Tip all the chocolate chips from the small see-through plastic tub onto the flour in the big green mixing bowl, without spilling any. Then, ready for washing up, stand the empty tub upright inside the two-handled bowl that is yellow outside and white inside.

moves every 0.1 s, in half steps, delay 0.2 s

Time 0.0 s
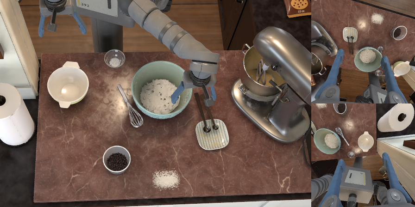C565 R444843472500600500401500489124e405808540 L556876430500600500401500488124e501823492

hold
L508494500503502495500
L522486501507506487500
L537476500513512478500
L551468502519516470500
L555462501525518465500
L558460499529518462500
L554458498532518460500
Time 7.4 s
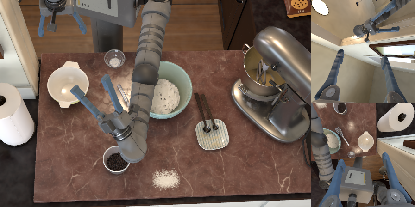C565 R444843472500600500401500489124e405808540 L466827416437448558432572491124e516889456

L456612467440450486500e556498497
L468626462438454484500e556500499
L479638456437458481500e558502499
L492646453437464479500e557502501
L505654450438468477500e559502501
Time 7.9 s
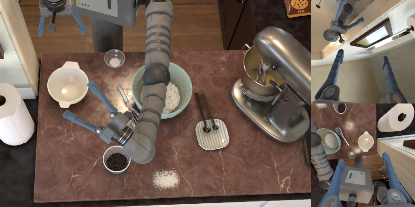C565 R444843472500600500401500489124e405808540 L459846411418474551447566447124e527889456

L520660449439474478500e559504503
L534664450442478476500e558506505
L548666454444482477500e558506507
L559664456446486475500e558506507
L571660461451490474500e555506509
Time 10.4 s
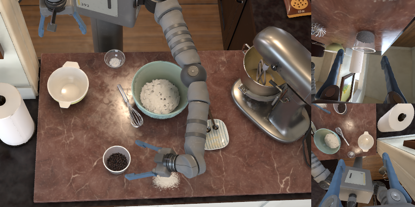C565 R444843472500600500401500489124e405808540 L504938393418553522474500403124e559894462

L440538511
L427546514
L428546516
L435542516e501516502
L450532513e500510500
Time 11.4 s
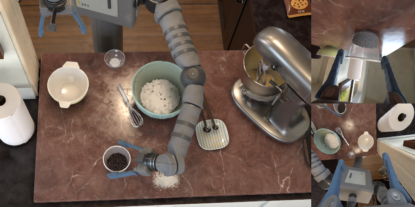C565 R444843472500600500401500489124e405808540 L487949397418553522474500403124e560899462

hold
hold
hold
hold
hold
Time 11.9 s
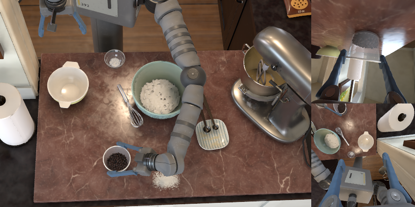C565 R444843472500600500401500489124e405808540 L487949397418553522474500403105e560899462

hold
L500500500500500500496
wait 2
L502476500
L503450503
L513416507
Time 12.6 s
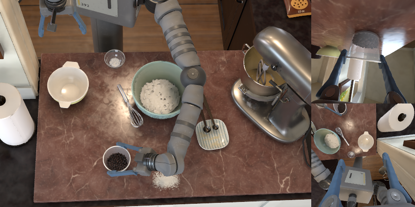C565 R444843472500600500401500489124e405808540 L487949397418553522474500403105e560899462

L525392514500504502500
L545380527500514502500
L566378542500524502500
L588388555500534500500
L603402567500540500500
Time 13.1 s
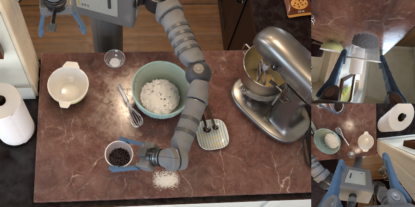C565 R444843472500600500401500489124e405808540 L491933399419553524471500404105e565890464

L616422574501542496500
L622438578502542492500
L616456574501536480500
L603470567498532467500
L593482561494526455500e522428528
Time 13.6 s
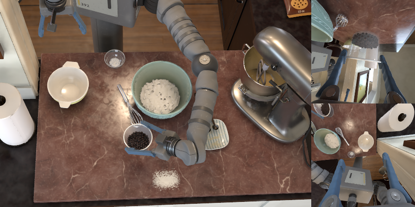C565 R444843472500600500401500489124e405808540 L513916413430556544447501415104e570880467

L590490556491524451500
L588494553489524450500
L588496553487522450500
L590500554487522450500
L590500554485520449500
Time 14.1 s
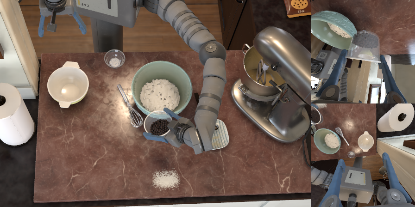C565 R444843472500600500401500489124e405808540 L529913423454574549437512423104e576867474

L588502553486516454500
L583502550487512460500
L572504545488508471500
L557504538492506480500
L537502525
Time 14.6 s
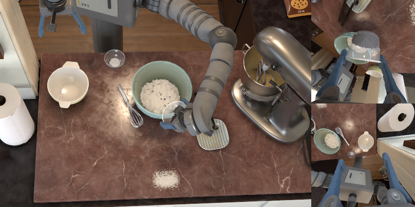C565 R444843472500600500401500489124e405808540 L547913434486588544435526429104e585860484

hold
L507500506500500498500
hold
L502500500
hold
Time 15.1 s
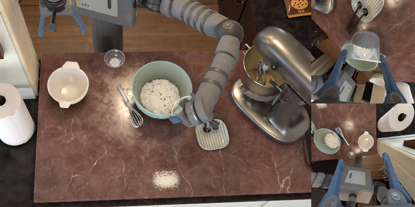C565 R444843472500600500401500489124e405808540 L552914437491590543435528429104e588860487

L500498500
L498498510496502491500
L493498521494506482500
L489500539488510473500
L486500552483514465500
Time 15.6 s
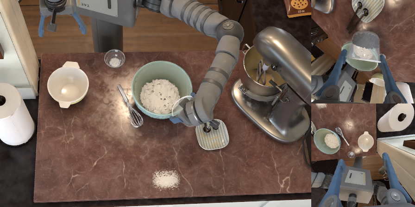C565 R444843472500600500401500489124e405808540 L552914438492590543435528429105e588859488

L484502562480516461500
L482502570479516458500
L479502573479516458500
L479502573477516458500
L481502565477516458500
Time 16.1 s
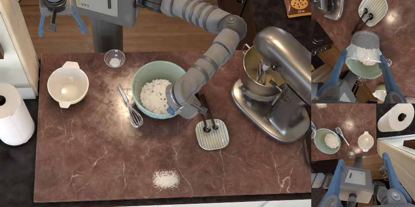C565 R444843472500600500401500489124e405808540 L549914448518593531437536431104e591857492

L481502553475516459500
L482504535474516461500
L483502521474516463500
L484502509476516464500
L486500505477514466500
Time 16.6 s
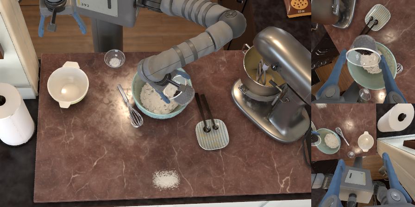C565 R444843472500600500401500489124e405808540 L545915460548587511440542432104e587851491

L487500503477514468500
L489500502476512470500
L489500502476512472500
L491500502476512472500
L491498502475514474500e438464484
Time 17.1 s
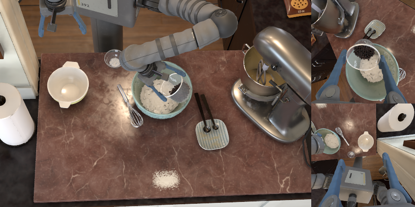C565 R444843472500600500401500489124e405808540 L542915460566574492443543430104e576844487

L492498500475514474500e434462485
L492498500475514474500e426460485
L491498502475512474500e419462485
L491500502475512476500e416466482
L491500504476512478500e415470484
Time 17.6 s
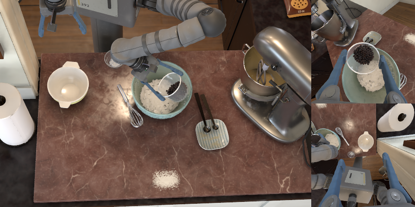C565 R444843472500600500401500489124e405808540 L541915461577559475445542428103e563837483

L493500504478510480500e423476486
L495500505483508484500e432480490
hold
hold
hold
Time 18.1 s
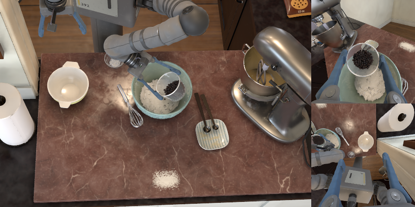C565 R444843472500600500401500489124e405808540 L539915461581545463445539426103e549832481

L500500500498500500500
hold
hold
hold
L500498500500500500494
